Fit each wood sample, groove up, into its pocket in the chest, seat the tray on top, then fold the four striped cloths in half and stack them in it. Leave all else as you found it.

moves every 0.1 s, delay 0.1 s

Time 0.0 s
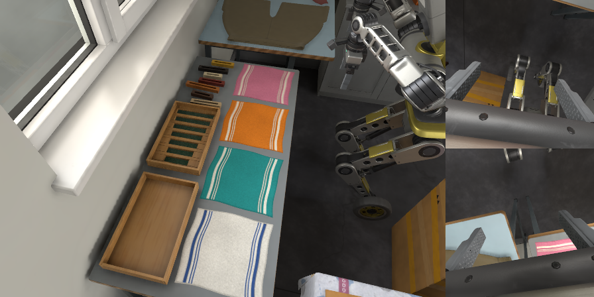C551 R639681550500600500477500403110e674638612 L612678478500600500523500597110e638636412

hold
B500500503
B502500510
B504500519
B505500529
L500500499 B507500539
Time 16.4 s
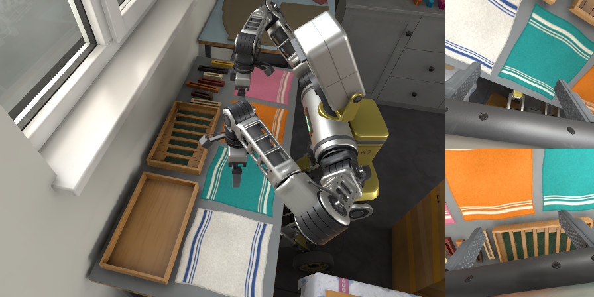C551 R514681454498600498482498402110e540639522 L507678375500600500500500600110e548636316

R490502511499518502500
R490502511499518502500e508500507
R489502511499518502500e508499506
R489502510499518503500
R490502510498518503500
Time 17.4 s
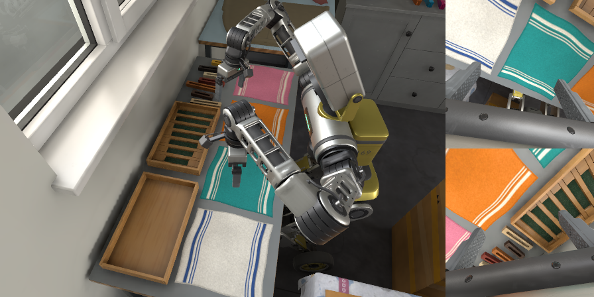C551 R503684465489599498425490434110e545641528 L508678375500600500500500600110e548636316

R490502511499518503500e506499504
R490502511498518503500e506498503
R490502511498518502500
R490502511499518502500
R490502511499518502500
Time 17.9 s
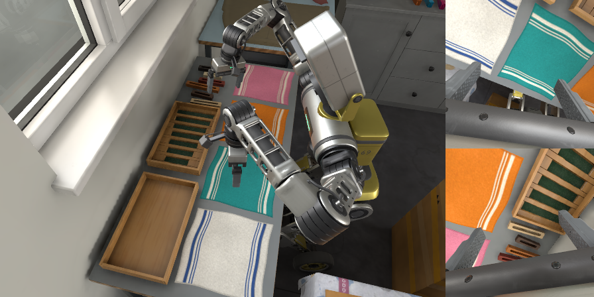C551 R498685471485599499409486460110e547641530 L508678375500600500500500600110e548636316

R490502511499518502500
R490502512498518502500
R490502512499518503500
R491502511499517502500
R491502510499516502500
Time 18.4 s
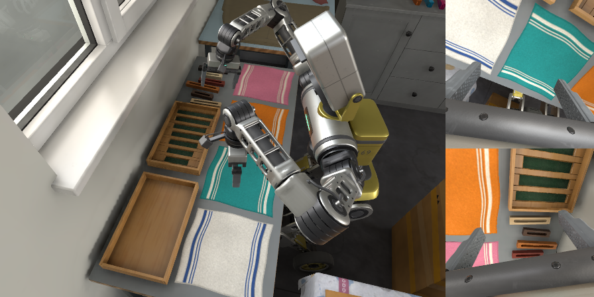C551 R493686477481598503402481493110e548642531 L507678375500600500500500600110e548636316

R493502508499512501500
R496501505499508501500
R498500502
hold
hold
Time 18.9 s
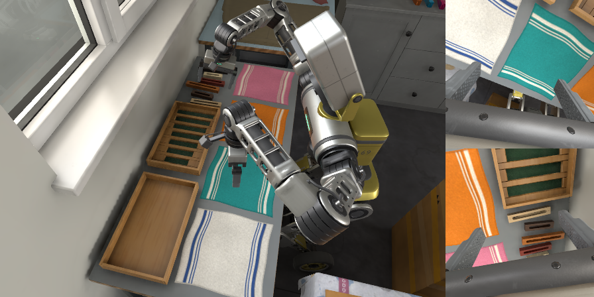C551 R490686480480598505403480512110e548642531 L508678375500600500500500600110e548636316

hold
R500501503500503501500e504498501
R500502507499506501500
R499503512497511502500
R498504517495515503500
R498505521494517503500
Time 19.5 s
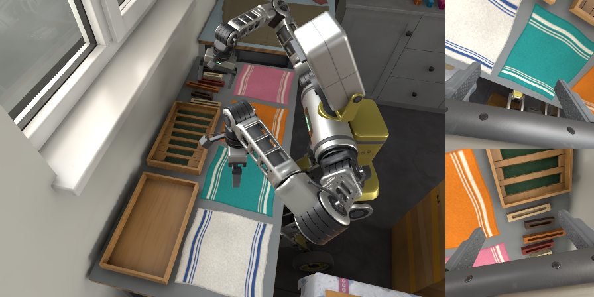C551 R489687483479598505405478521110e550643533 L508678375500600500500500600110e548636316

R498506522494518503500
R498506522495518504500
R498506522495519504500
R498506522495519503500
R498506523495518503500
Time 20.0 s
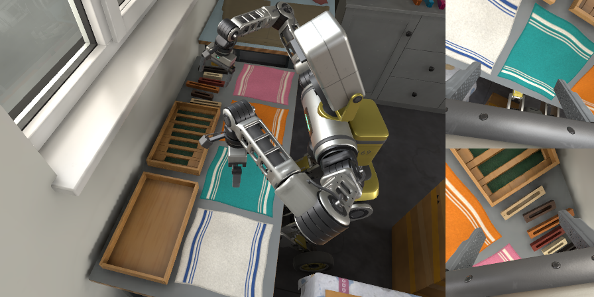C551 R488690494473596502419476553110e557649540 L508678375500600500500500600110e548636316

R498506523494518504500e514510509
R498506522494519504500
R498505522495519504500
R498505522495518503500
R498505523495518503500
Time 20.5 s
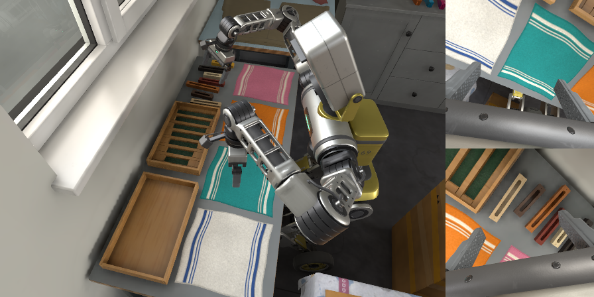C551 R487693506468595502444479580110e563656545 L508678375500600500500500600110e548637316

R498506523495519503500
R498506522494519504500
R498506522494518504500
R498506523495518503500
R498506523495518503500
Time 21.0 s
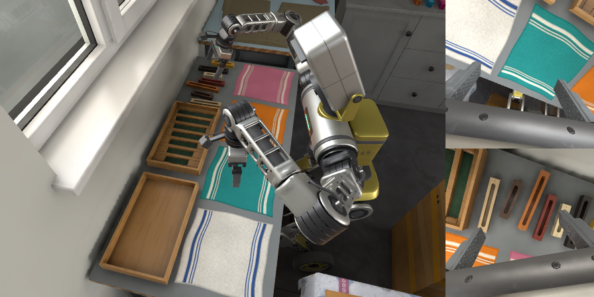C551 R486696518463593504475486596110e569662548 L508678375500600500500500600110e548637316

R498506523495519504500
R498506522495519504500
R499505522495518503500
R499505520495516503500
R499504516496512502500
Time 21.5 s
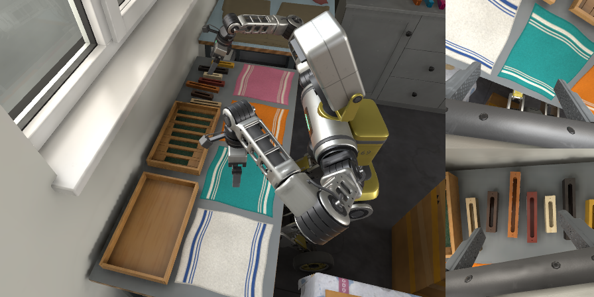C551 R485700532460591508513496599110e573669550 L507678375500600500500500600110e548637316

R499502510498508502500
R499501504499504501500
R500500501
hold
hold
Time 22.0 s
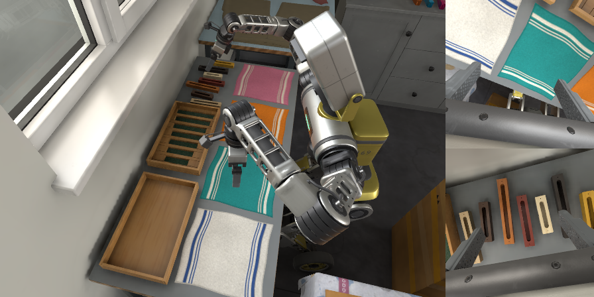C551 R484701535459591510523500597110e574670550 L507678375500600500500500600110e548637316

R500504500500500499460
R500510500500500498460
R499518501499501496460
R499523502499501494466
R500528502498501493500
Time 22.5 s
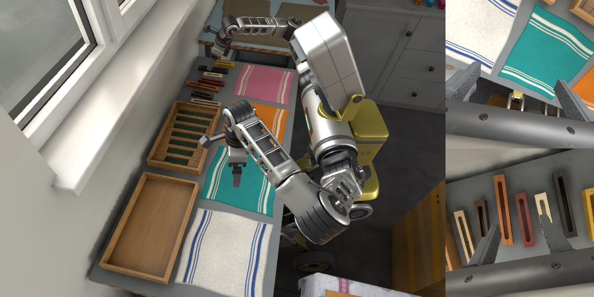C551 R484707536464593509524499597036e572669550 L508678375500600500500500600110e548637316

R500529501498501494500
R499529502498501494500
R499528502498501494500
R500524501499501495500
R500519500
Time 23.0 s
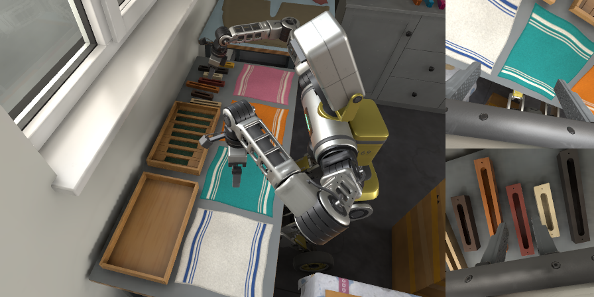C551 R484721537474596507525500597036e569669549 L507678375500600500500500600110e548636316

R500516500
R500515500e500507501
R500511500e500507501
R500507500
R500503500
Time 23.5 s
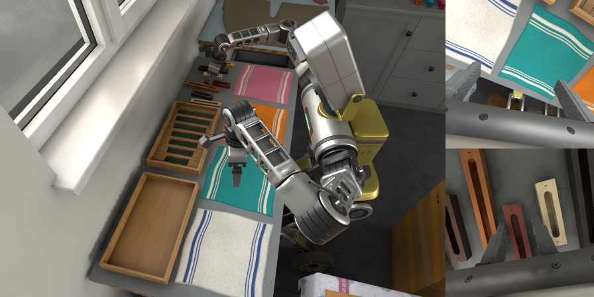C551 R484729537475597507526500597036e568672549 L508678375500600500500500600110e548636316

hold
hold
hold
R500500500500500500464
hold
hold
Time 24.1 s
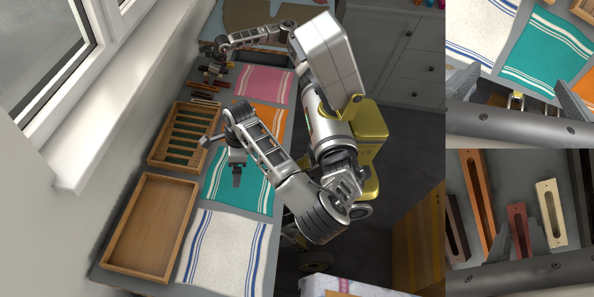C551 R484729537475597507526500597024e568672549 L508678375500600500500500600110e548636316

hold
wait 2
R500495500
R500489500
R500479500
R499472499
